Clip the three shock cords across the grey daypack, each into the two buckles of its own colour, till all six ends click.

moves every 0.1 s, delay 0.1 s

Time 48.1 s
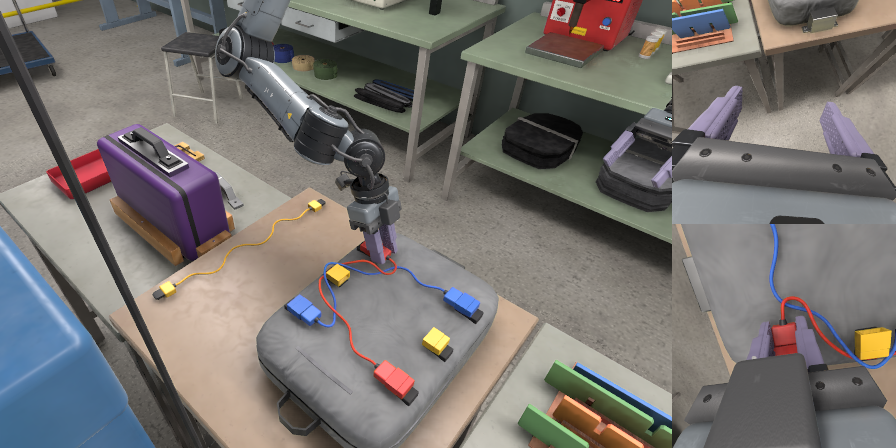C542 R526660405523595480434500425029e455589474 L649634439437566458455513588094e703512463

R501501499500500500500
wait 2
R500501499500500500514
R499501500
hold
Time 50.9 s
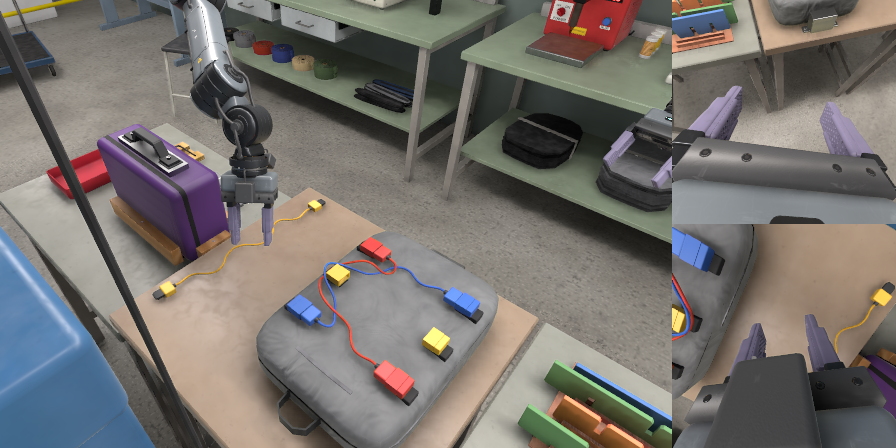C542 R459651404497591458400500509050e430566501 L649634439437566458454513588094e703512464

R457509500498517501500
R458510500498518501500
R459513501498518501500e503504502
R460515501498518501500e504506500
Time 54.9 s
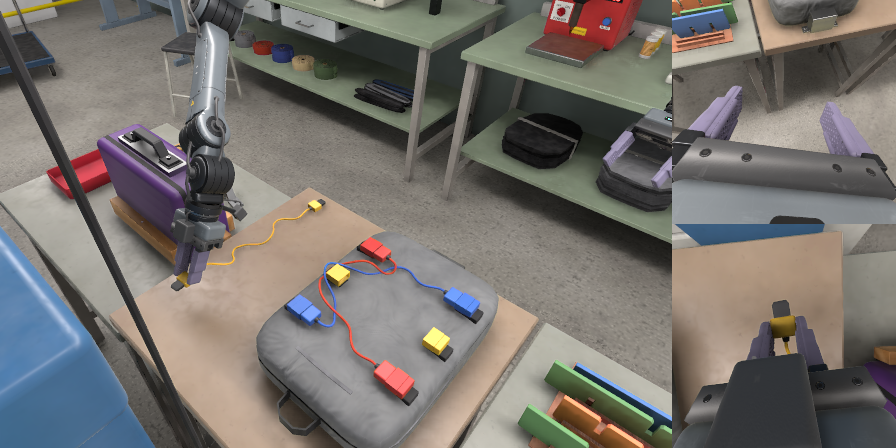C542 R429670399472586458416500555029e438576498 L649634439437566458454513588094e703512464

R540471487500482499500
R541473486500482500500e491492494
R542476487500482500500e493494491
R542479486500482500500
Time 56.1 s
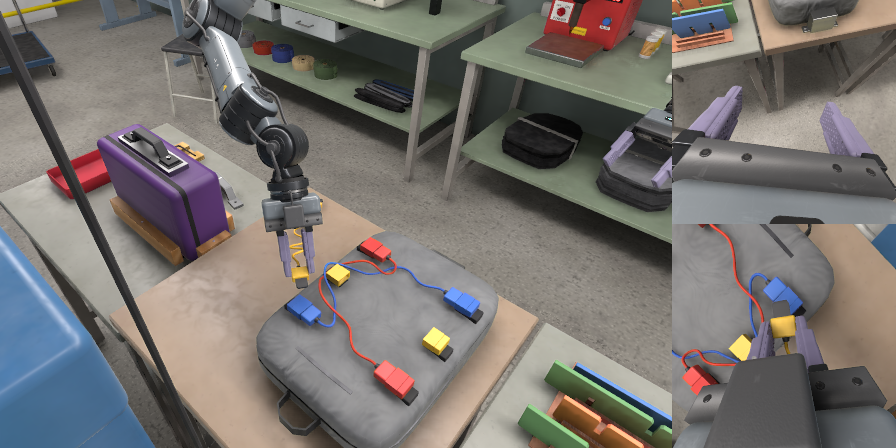C542 R486648382511586451403500477029e439578484 L649634439437566458454513588094e703512464

R547505485500482500500
R547507484500482499500
R547509483500482499500
R545511483500482500500
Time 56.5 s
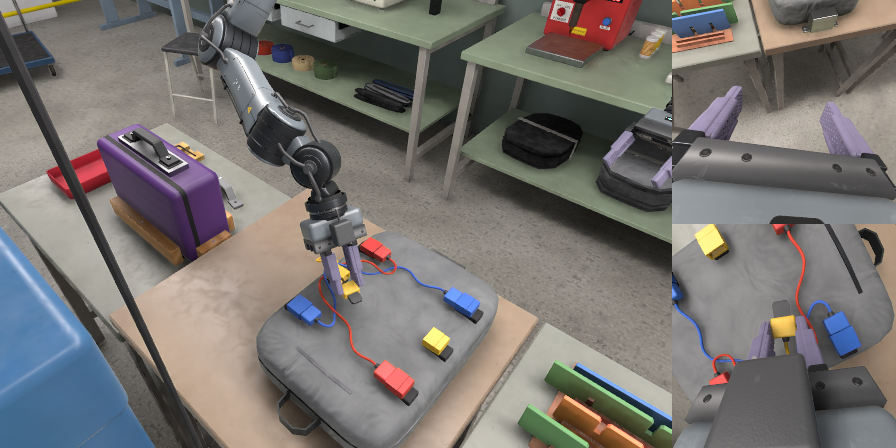C542 R510651375526586457415500448029e448584472 L649634439437566458454513588094e703512464

R542513483500482500500
R536514484500484500500
R529513486500488500500
R520509491500493500500
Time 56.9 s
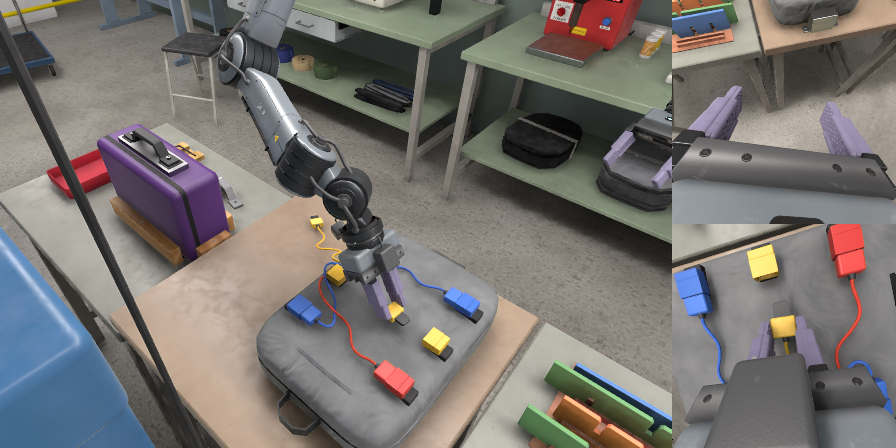C542 R526656369535586464429500430029e460587458 L649634439437566458454513588094e703512464

R512506495500497500500
R505503498
R501501499
hold
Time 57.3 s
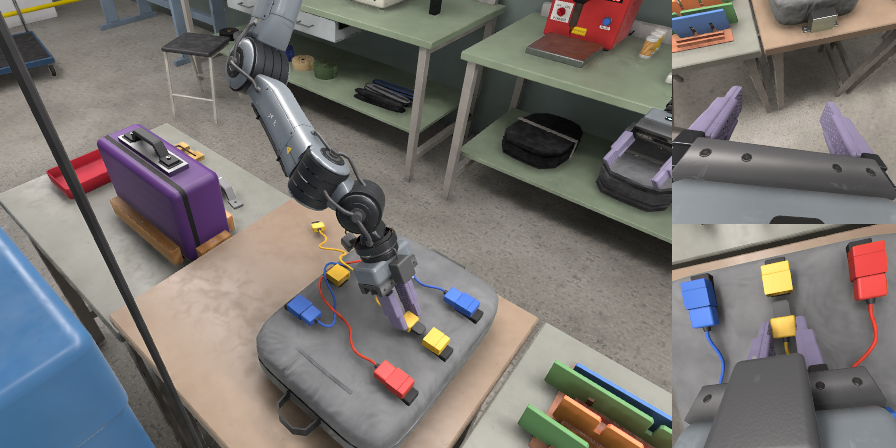C542 R532659366538586466434500425029e465587453 L649634439437566458454513588094e703512464

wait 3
R499500500
hold
R499500500
hold
hold
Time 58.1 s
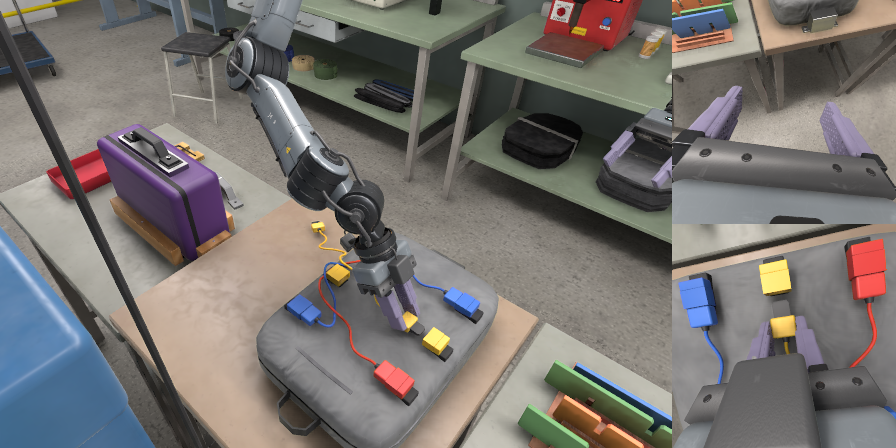C542 R532659366538586466434500425029e465587453 L649634439437566458454513588094e703512464

R502501498
R504502497
R507501494
R508500493
R508499492
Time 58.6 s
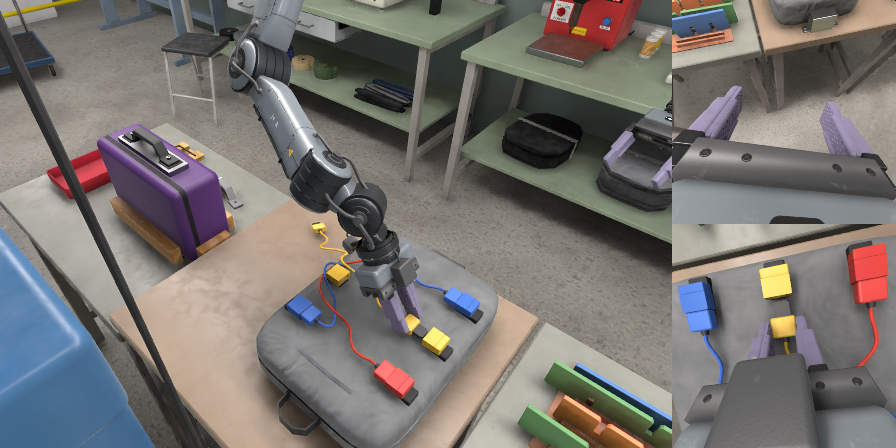C542 R533660365538586466434500425029e466587452 L649634439437566458454513588094e703512464

R507499493
R508499493
R509499492499500499500
R508498493
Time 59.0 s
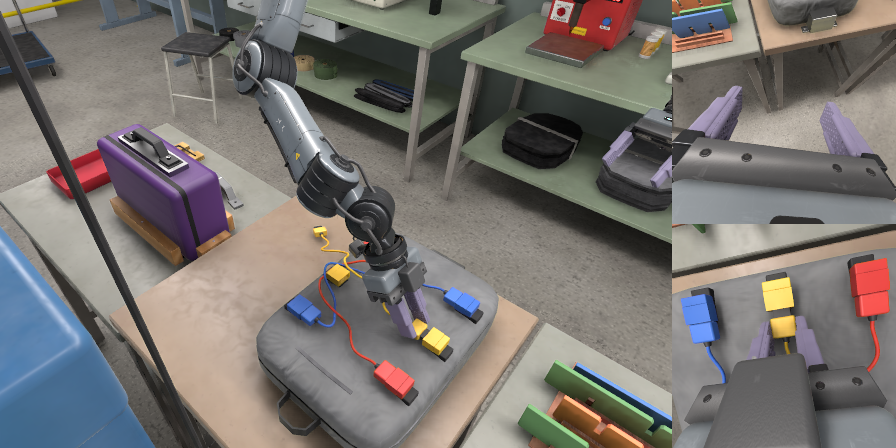C542 R536660362537587467434500425029e469587449 L649634439437566458454513588094e703512464

R509497492498500498500
R511497490
R512496489497500497500
R510496490
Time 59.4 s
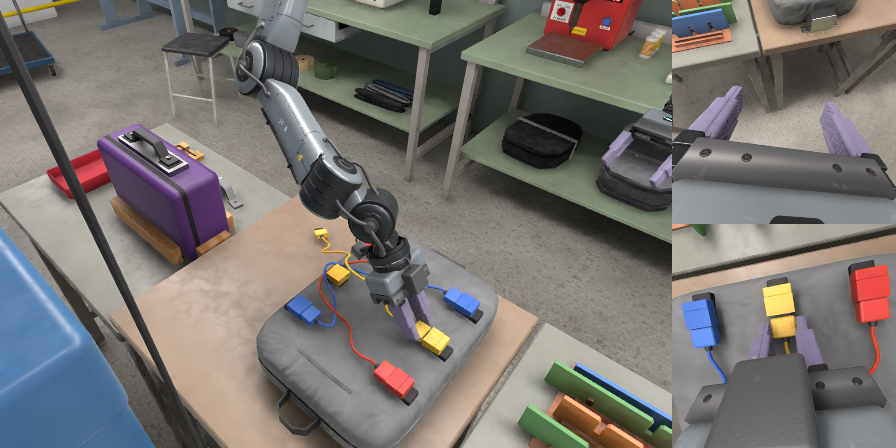C542 R537660362537587467434500425029e471587448 L649634439437566458454513588094e703512464

hold
hold
R505497495498500498500
R502498498499500499500
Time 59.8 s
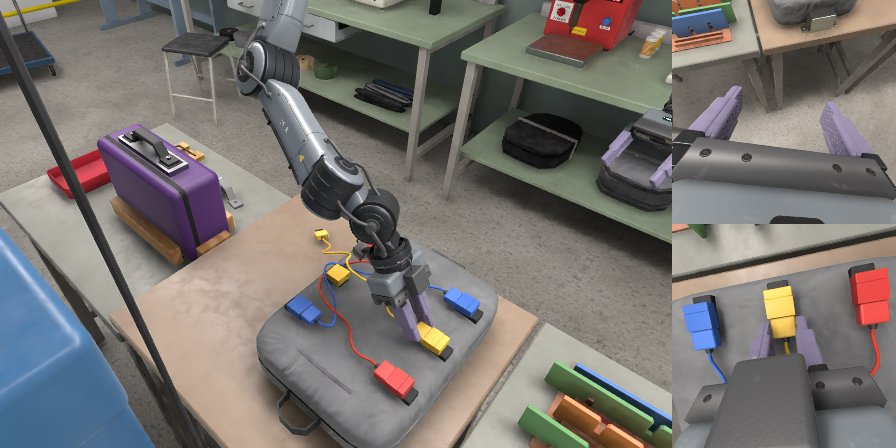C542 R537660361538587467434500425029e471587447 L649634440437566458454513588094e703512464

R499499501
R498499502500500499500
R498499502
R498499502500500500500
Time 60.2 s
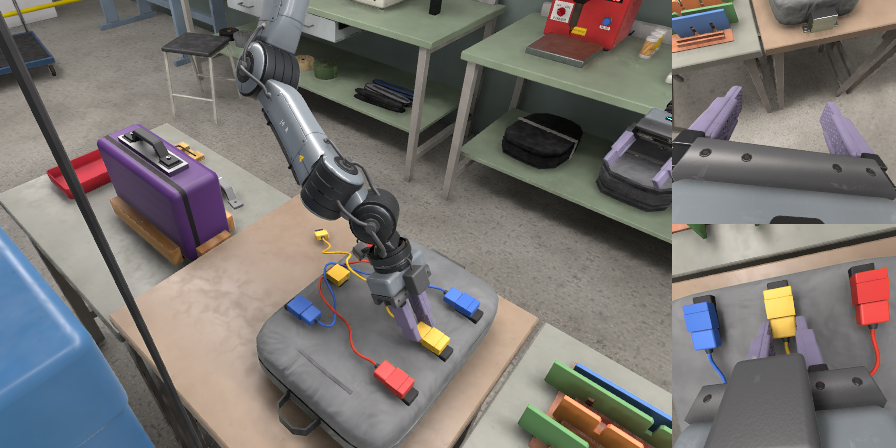C542 R537660361538586467434500425029e470587448 L650634439438566458454513588094e703512464

hold
hold
R498499501500500499514
R499499501
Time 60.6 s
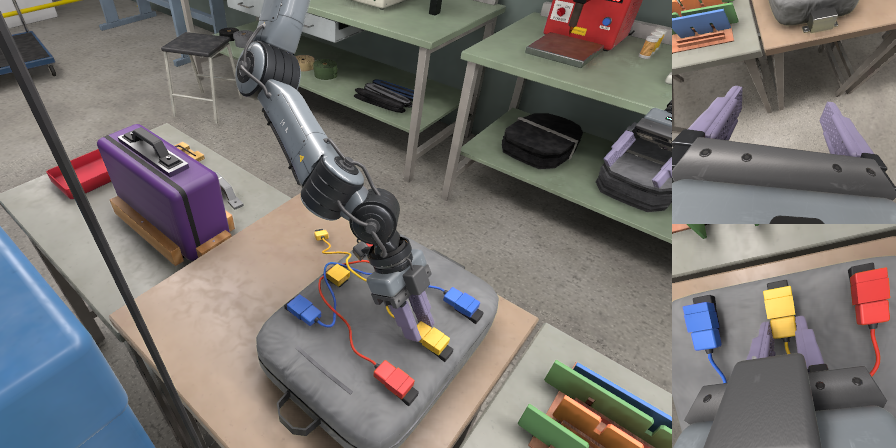C542 R537660361537587467434500425029e470587448 L649634439437566458454513588094e703512464

hold
R499499501
hold
hold
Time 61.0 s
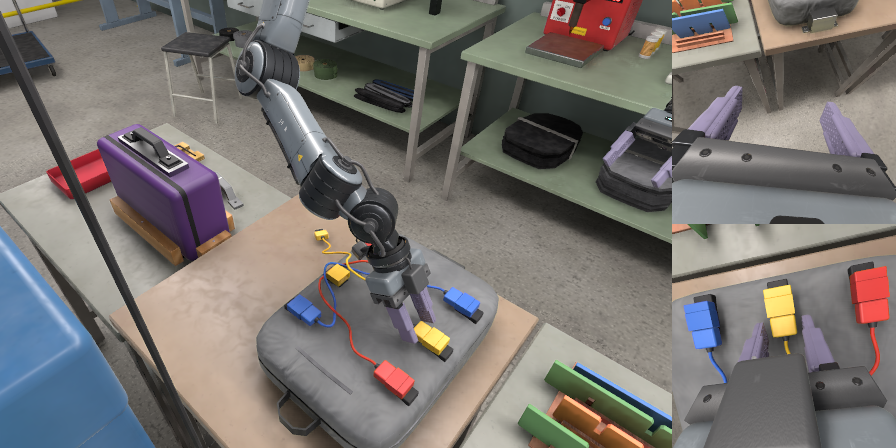C542 R537660362538586467434500425043e470587448 L649634439437566458454513588094e703512464

hold
hold
R496494506
R492488515500501500500
R485485528499504500500e474501526
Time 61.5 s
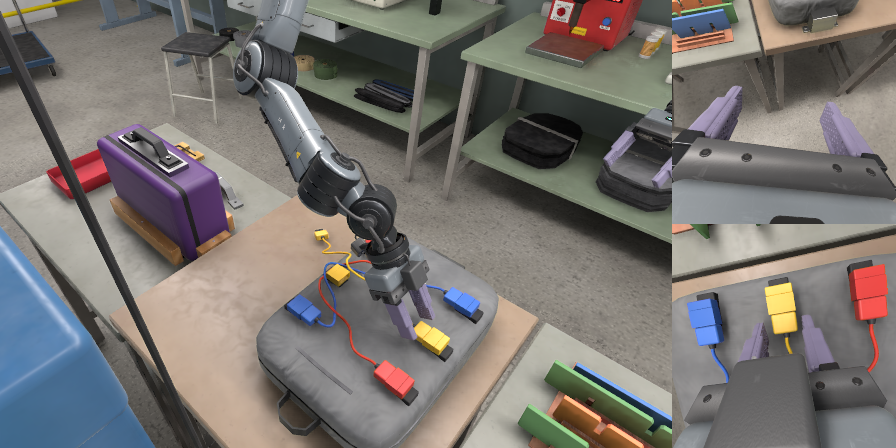C542 R536658363538586466434500425043e469587449 L649634439437566458454513588094e703512464

R480484539499507500507
R477487545500508499500
R476491547500508499500
R476495547499509499500
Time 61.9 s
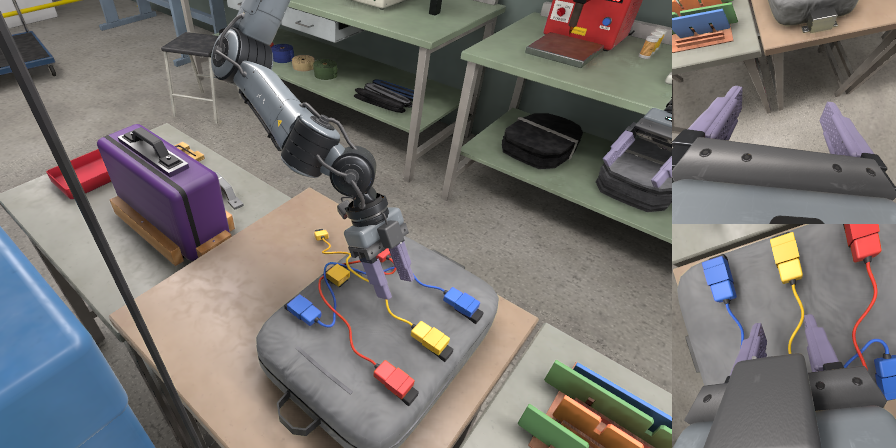C542 R528652378535586463427500431048e456587464 L649634439437566458454513588094e703512463

R476497547499509499500
R476500547499509499500
R475501546499509499500
R475503547499508500500
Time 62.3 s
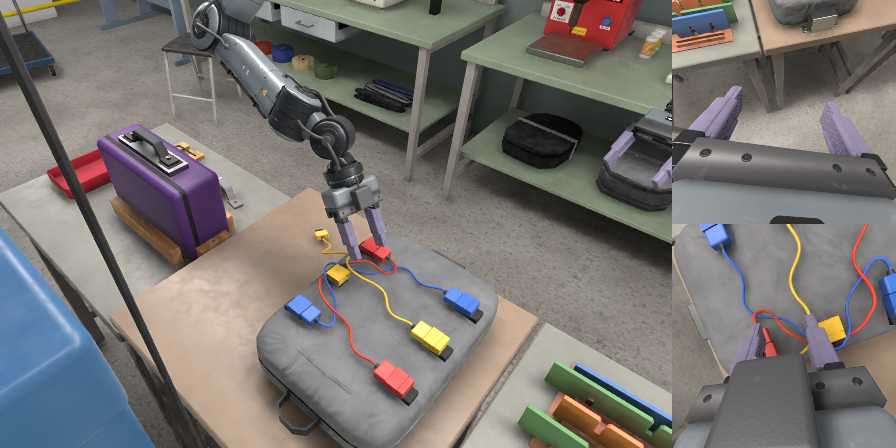C542 R516651401530585456418500443050e442581485 L649634439437566458455513588094e703512463

R475506547499508500500
R476511546499509499500
R477515545499509499500
R478520543499509500500
